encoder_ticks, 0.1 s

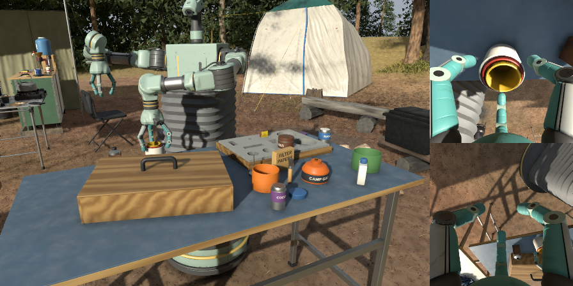R joints 104 83 -82 133 -122 132 94, 303 -385 238, 0 0 -100, 0 100 0, 60, tips 0 -38 146, 33 19 147, -33 19 147. L joints 85 13 -95 93 -128 102 33, 479 4 71, 0 1 -100, 96 -27 0, 91, tips 0 54 146, 46 -27 146, -46 -27 147. Torso joints 353. Base. Camera 1466 670 462, -88 -36 -32, -37 93 -2
3233,2992,1110,3557,661,3548,3115,60,0,-38,146,33,19,147,-33,19,147,3010,2200,970,3111,596,3209,2423,91,0,54,146,46,-27,146,-46,-27,147,353,0,0,2048

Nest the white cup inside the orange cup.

3233,2992,1110,3557,661,3548,3115,60,0,-38,146,33,19,146,-33,19,146,3006,2200,968,3110,593,3206,2425,92,0,54,146,46,-27,146,-46,-27,146,353,0,0,2048
